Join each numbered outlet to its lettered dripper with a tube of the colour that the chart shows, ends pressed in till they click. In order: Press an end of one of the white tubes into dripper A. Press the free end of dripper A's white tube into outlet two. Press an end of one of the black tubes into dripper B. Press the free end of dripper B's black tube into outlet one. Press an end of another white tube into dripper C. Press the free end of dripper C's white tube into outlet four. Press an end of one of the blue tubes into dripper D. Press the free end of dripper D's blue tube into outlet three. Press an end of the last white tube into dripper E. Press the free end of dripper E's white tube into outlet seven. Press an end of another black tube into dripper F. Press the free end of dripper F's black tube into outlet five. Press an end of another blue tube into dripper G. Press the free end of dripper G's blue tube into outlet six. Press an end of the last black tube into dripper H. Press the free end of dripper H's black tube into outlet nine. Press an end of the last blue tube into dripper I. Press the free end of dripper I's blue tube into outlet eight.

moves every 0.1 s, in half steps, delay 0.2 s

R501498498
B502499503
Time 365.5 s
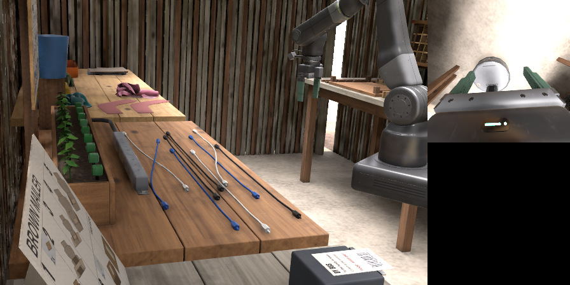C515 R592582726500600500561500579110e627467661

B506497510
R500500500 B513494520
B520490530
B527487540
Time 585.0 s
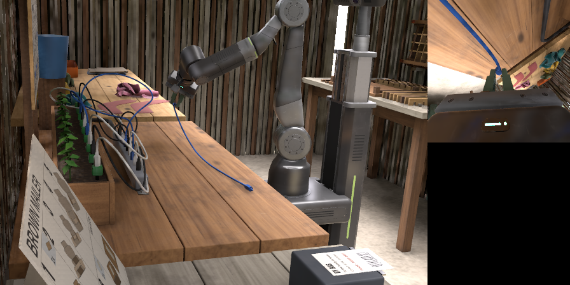C515 R463587720471580553413455520014e561503676

R391446501451528528500
R389454499451524526500
R387460500450520524500
R383468499450514524500
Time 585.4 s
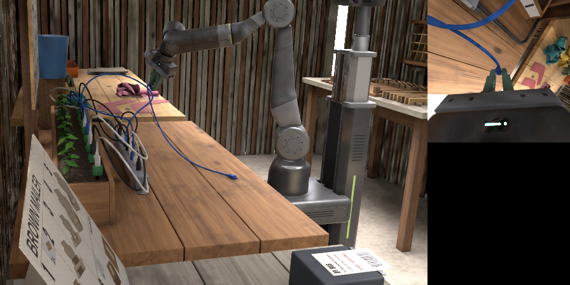C515 R440575720463588530432452556014e547505679

R379474499450510522500
R378484497450508522500
R378494497449504520500
R382508495449500518500
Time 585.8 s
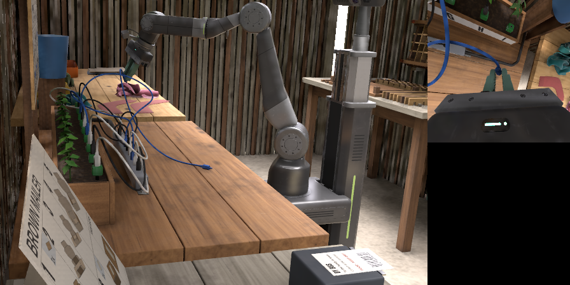C515 R411569720449586498447470579014e527513686

R386520494451496518500
R400538493456494514500
R418550492465494510500
R445556492479496505500
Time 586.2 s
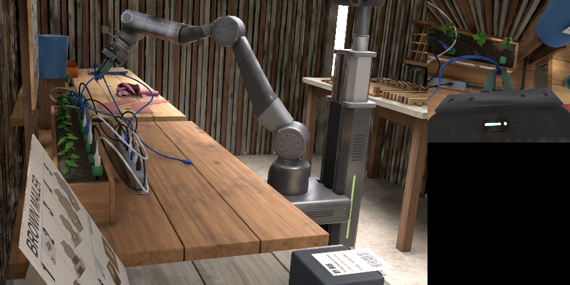C515 R387573719441574469447494585014e506528696

R468554493
R487542495
R495528497
R500514498
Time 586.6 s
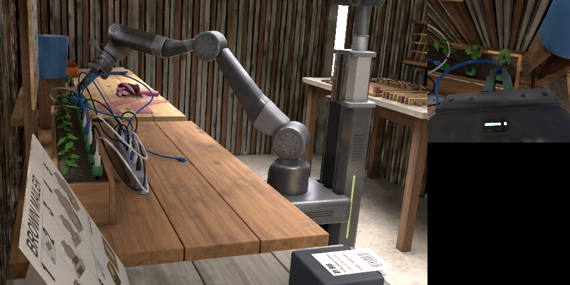C515 R378583718440570461446501584014e498536700

hold
hold
hold
hold
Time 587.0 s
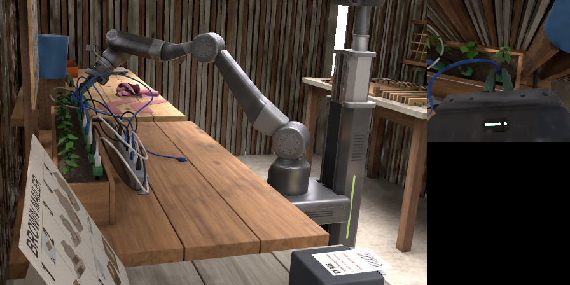C515 R377586717440570461446501584014e497537700

hold
R504496499
hold
hold
hold
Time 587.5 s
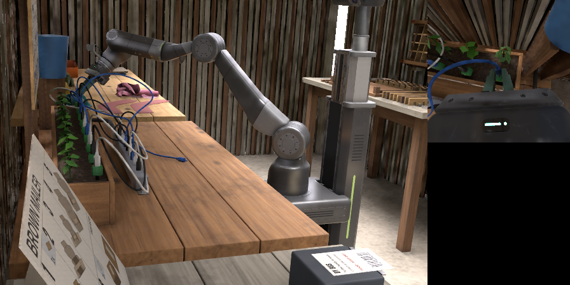C515 R377586717440570461446501584014e497536700

hold
hold
hold
hold
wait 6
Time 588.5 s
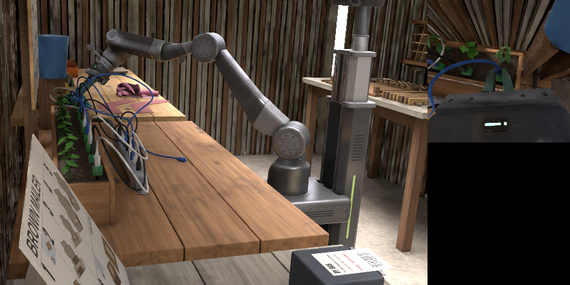C515 R377586717440570461446501584014e497536700

hold
hold
hold
hold
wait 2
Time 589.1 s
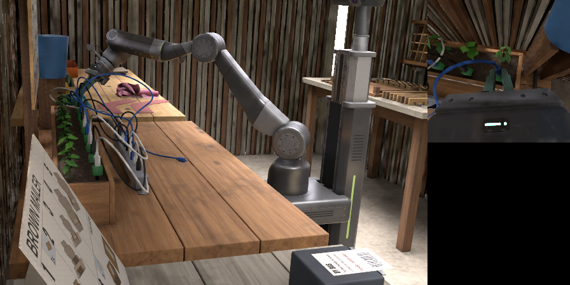C515 R377586717440570461446501584014e497536700

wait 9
R506504499498500500500
R506510499
R504514499
R502516500
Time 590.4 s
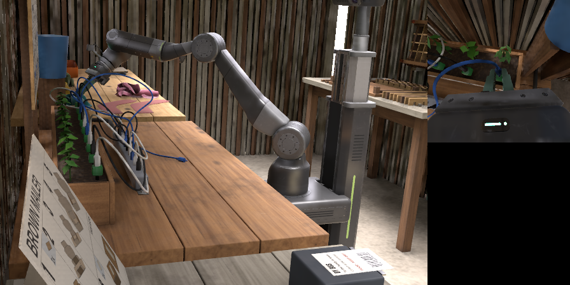C515 R378587717440569460446501584013e498536700

R502518500
R504520499
R504524499500500500500
R503526497
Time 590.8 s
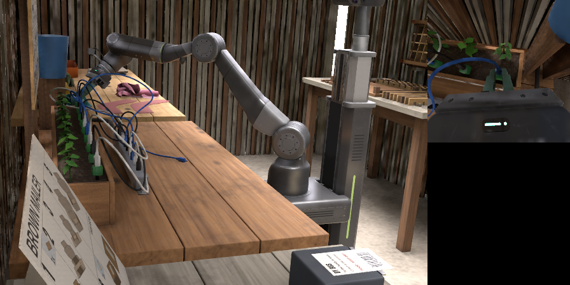C515 R378590717439569460446501584013e497536700

R501522498
hold
hold
R503514497501500496515
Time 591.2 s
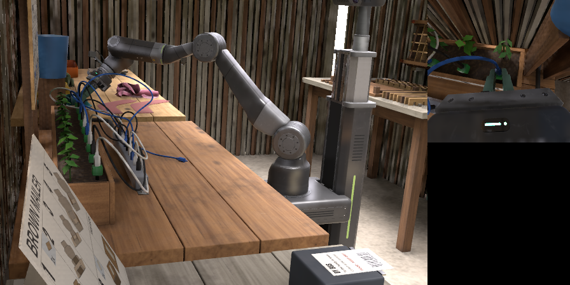C515 R378592718438568460446501584013e497536700

R503508497501500496508
R501506498
R501498498501500498505
hold
R502490501
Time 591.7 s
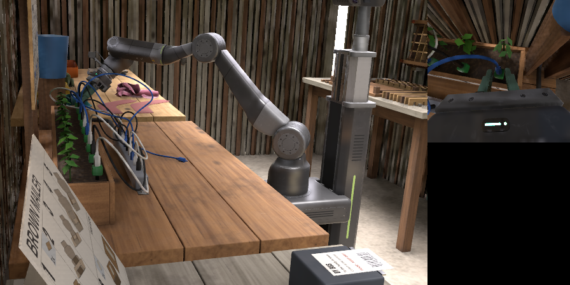C515 R378593717440569460446502584025e497537700

R514476509
R531462519
R551450527503504495500
R564444528506508488506
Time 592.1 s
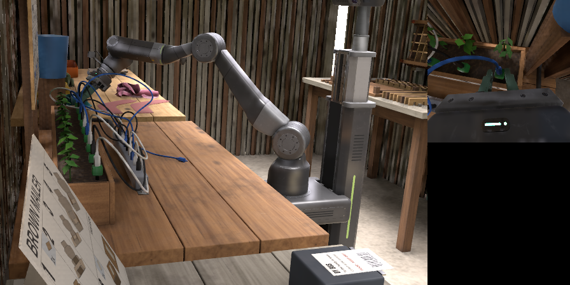C515 R380590719439569460446501584026e500534701

R582438528510514479500
R600442526514518472504
R613446517515522466500
R617452508512524464500
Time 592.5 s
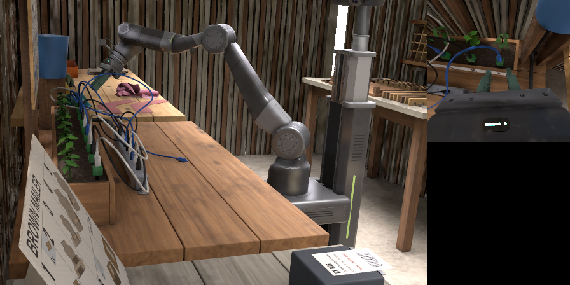C515 R395578725445577469453502588036e511524698

R620460495510524465500
R623470484508522463500
R622478470507522461500
R622486459505524462500
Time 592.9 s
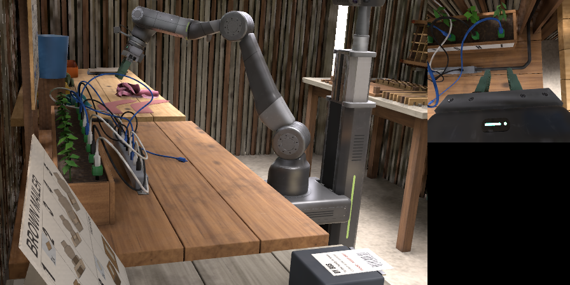C515 R423569725464592485472505596036e526514691

R619498446504524462500
R612508435501524461500
R603518423499524461500
R595526414497524462500
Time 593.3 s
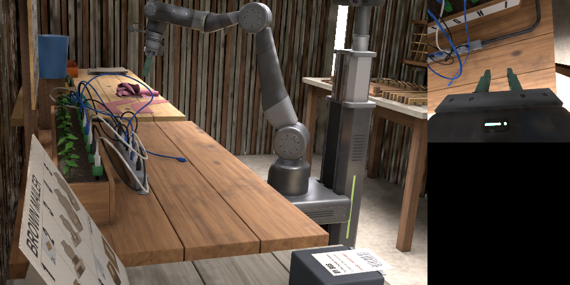C515 R447568715488599492491507599036e539508683

R585536406495524462500
R574544403495526462500
R561550400493526463500
R550556398489526461500
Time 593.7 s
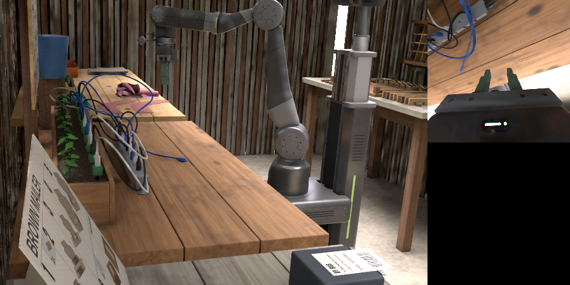C515 R464574699510599490509509599036e546506678

R542562396487526462500
R533566394487526464500
R523570394486526464500
R513574398482526467500
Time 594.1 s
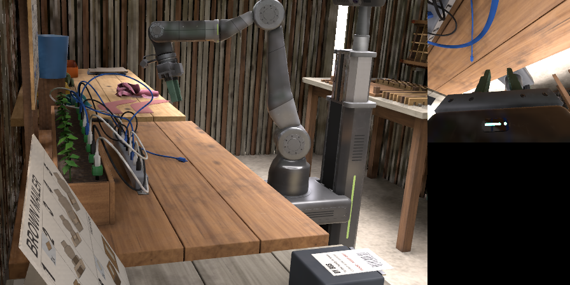C515 R474586678533592479531510595036e541507675

R505574408483526469500
R499572418483524471500
R493564436484520477500
R491552453488516482500
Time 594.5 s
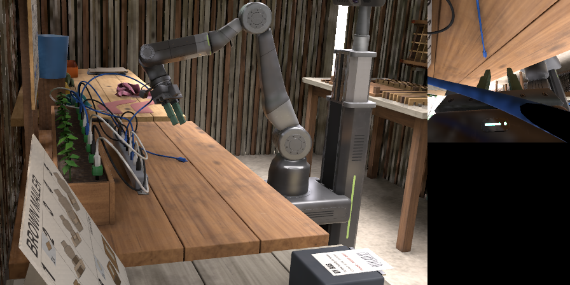C515 R476601658548579462550510586036e528512672

R491538469492510492500
R494524483497504497500
R499512494
hold
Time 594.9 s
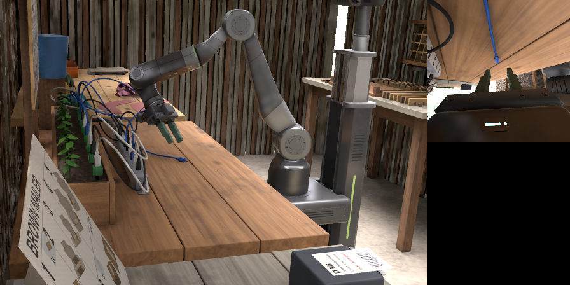C515 R474612649552570452559510580036e519516670

hold
hold
hold
hold
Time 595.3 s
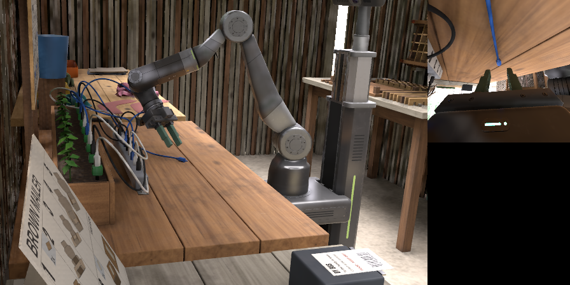C515 R474613648553570452559510580036e519517670

hold
R500500500
hold
hold
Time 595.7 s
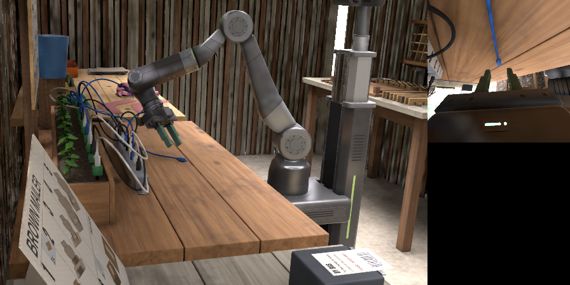C515 R474613648553570452559510580036e519517670

hold
R514504491501500498486
R525512482507498494500
R529522475508498492500
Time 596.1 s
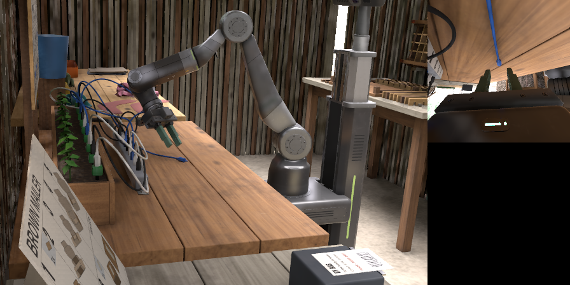C515 R474613648553570452559509580036e519517670

R529530475510498491500
R523532482507498494500
R514530491503498497500
R507520496
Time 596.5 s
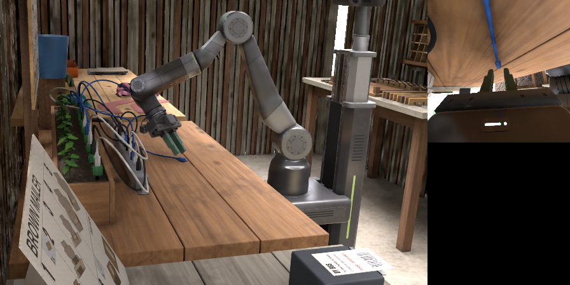C515 R480619643558570458558501581022e518518666

R504510499
R502504500
hold
hold
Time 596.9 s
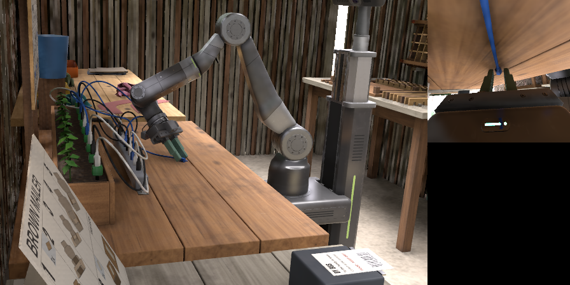C515 R480622642558570458558500581022e516519665

R502498501500500500478
hold
hold
hold
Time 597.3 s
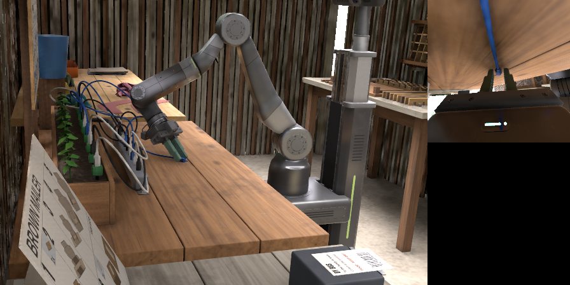C515 R480622642558570458558500581021e516519665

hold
hold
hold
hold
hold
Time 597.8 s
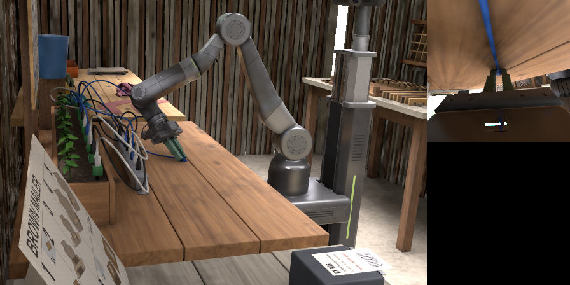C515 R480622642558570458558500581013e516519665

hold
R500480502502498501500
R502462508504494507500
R502452516510484518500
R500450527517472529500
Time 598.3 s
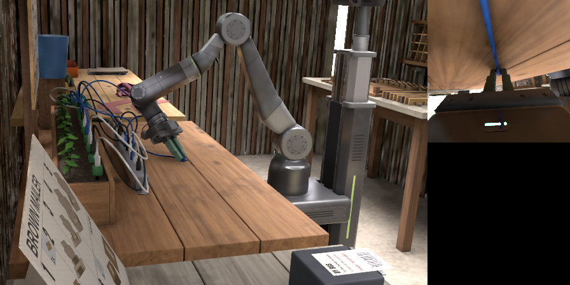C515 R480619643558572460556500583013e519517666

R497446540519464539500
R494444553519458545500
R487448560517458547500
R480454564513458548500
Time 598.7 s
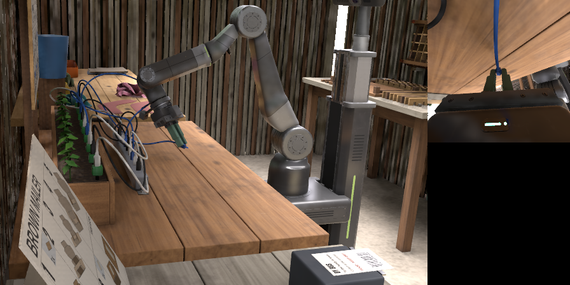C515 R480609650546586480538501592013e535509666

R468462567509458549500
R458468565506458552500
R446478560502458551500
R437486554498458552500
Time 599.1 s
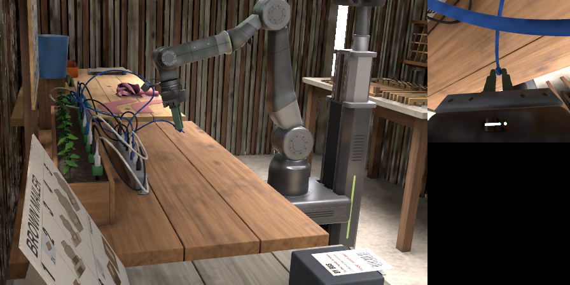C515 R474600663515599497507502600013e552504671

R426494544493458551500
R422500535489458552500
R417508521485458549500
R418512509480458548500
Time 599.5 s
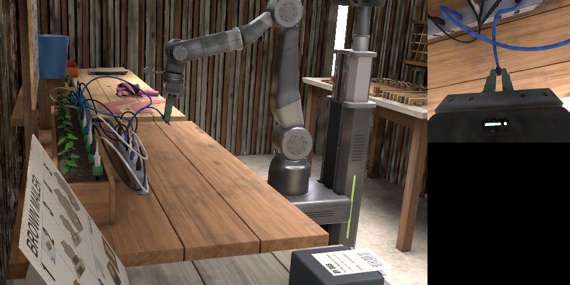C515 R458597674475596491471501596013e557503674

R421514498479460544500
R430516490477464540500
R436518482475466535500
R444518478476470530500
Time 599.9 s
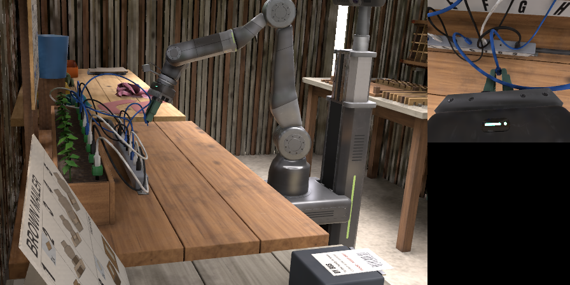C515 R443600675455584470447501585012e548505677

R449518475484482518500
R455522474494494508500
R468520477499498502500
R480512484
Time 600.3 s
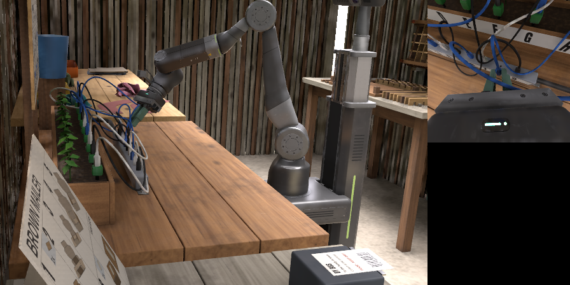C515 R431604671448570451432501574012e535509680

R492506494
R499502496
hold
hold
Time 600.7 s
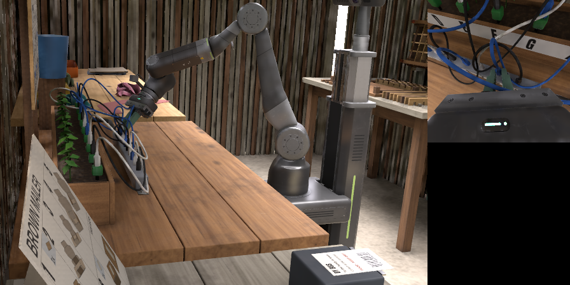C515 R427606668448570451432501573012e532510679

R502504500
R500512500502500500500
R500516500
R502516500
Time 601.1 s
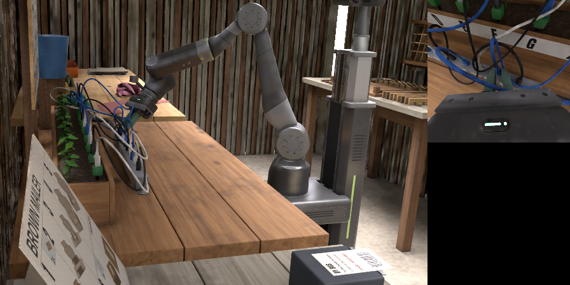C515 R427608668448570451432501574012e532510679

R502518500
R502518500
R502522500
R502522500
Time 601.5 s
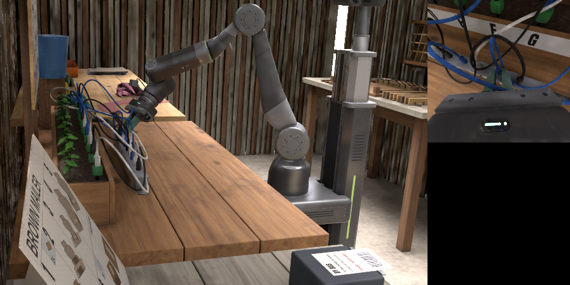C515 R427611668447570451432500573012e530511679

R500518500
R500514500
hold
hold
R500510500503500497514
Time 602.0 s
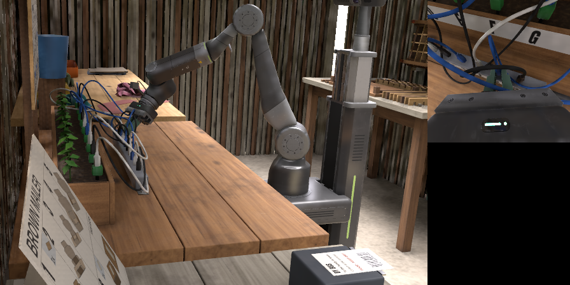C515 R427612668447569451432500573012e529512680

R500506500503500497509
R500504500
R500500498
hold
R502498500500500500500
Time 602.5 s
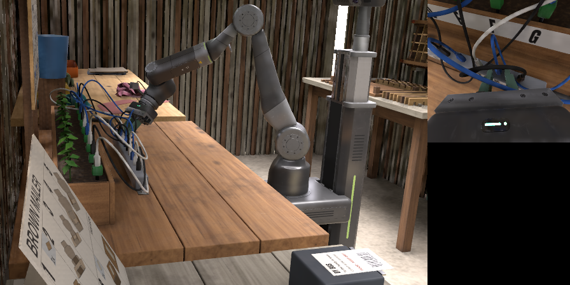C515 R427612668448570452432500573026e529512679

R510486508500500500505
R523470519500500500507
R536456531
R545446537500500500527
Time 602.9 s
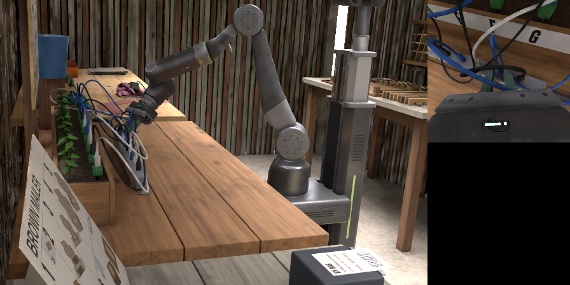C515 R428611669448570452432500573021e532510680

R555440541
R561436543500500500519
R566436546
R568438546500500500503
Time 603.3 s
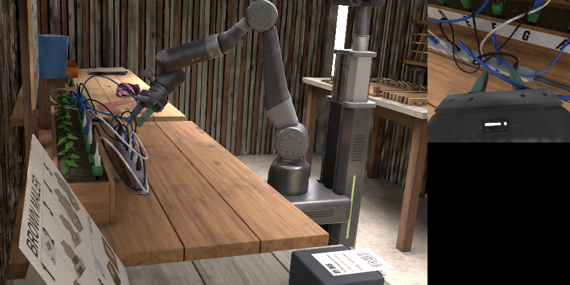C515 R438599677447570452432500574058e546506681

R568440546
R568440544
R558448538
R548456530
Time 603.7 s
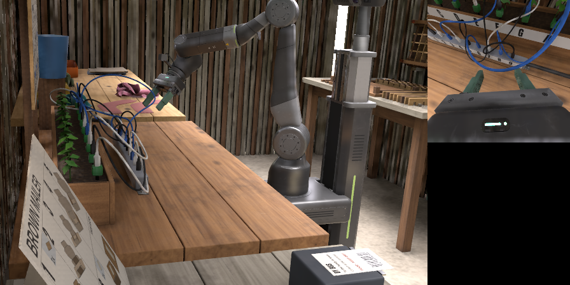C515 R455584688447570452432500574070e562503679

R534468523
R522478515
R510490508
hold
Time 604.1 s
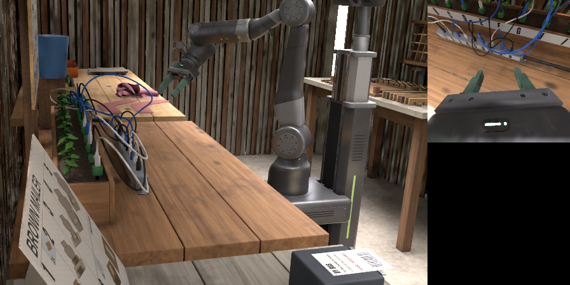C515 R462577693447570452432500574070e569502677

hold
hold
hold
hold
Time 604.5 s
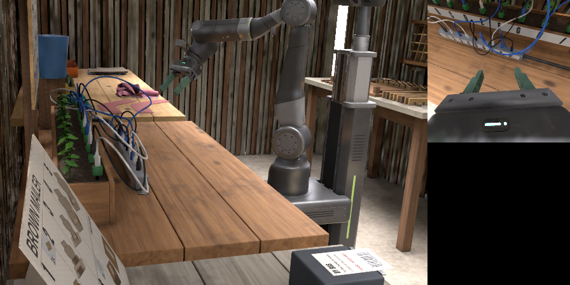C515 R463577694447570452432500574070e569502677

hold
hold
hold
hold
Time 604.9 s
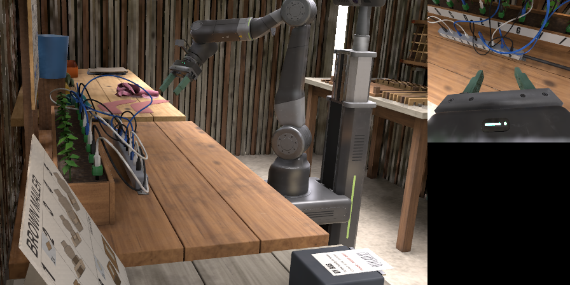C515 R463577694447570452432500574070e569502677

hold
hold
hold
hold
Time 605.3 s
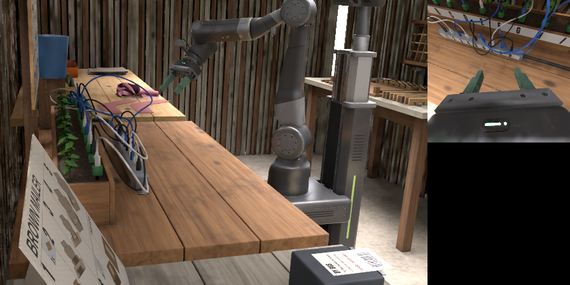C515 R463577694447570452432500574070e569502677

hold
hold
hold
hold
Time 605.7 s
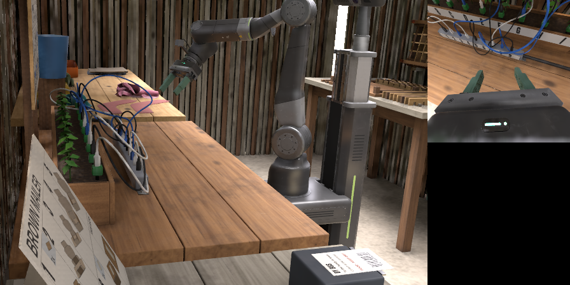C515 R463577694447570452432500574070e569502677

done
